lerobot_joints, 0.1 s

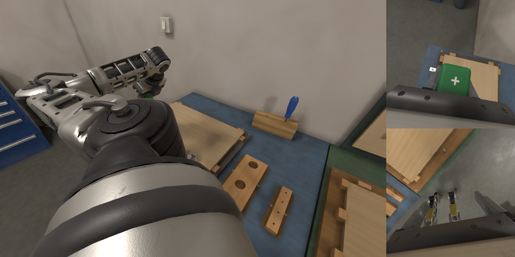R joints 100 47 -85 118 -78 98 -108, 369 -163 1049, 0 0 -100, 0 -100 0, 110. L joints 100 132 -93 107 49 -99 92, 55 695 999, -31 49 -82, 85 53 0, 42. Torso joints 420. Base. Head 72 39. Camera 66 80 1305, 24 74 -63, 95 -31 0
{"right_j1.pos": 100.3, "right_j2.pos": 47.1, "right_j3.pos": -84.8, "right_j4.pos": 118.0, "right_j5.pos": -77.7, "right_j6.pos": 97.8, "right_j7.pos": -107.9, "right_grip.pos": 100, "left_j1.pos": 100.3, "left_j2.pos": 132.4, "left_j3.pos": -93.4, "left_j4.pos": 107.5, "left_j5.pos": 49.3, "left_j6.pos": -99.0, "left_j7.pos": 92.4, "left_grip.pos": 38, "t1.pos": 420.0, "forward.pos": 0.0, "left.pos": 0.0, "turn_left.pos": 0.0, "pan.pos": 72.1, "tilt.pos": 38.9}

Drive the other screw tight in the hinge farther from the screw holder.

{"right_j1.pos": 100.4, "right_j2.pos": 46.8, "right_j3.pos": -84.8, "right_j4.pos": 117.9, "right_j5.pos": -77.6, "right_j6.pos": 98.0, "right_j7.pos": -107.7, "right_grip.pos": 100, "left_j1.pos": 100.6, "left_j2.pos": 132.4, "left_j3.pos": -94.4, "left_j4.pos": 106.7, "left_j5.pos": 49.6, "left_j6.pos": -98.0, "left_j7.pos": 92.3, "left_grip.pos": 29, "t1.pos": 419.4, "forward.pos": 0.0, "left.pos": 0.1, "turn_left.pos": 0.0, "pan.pos": 72.0, "tilt.pos": 38.9}
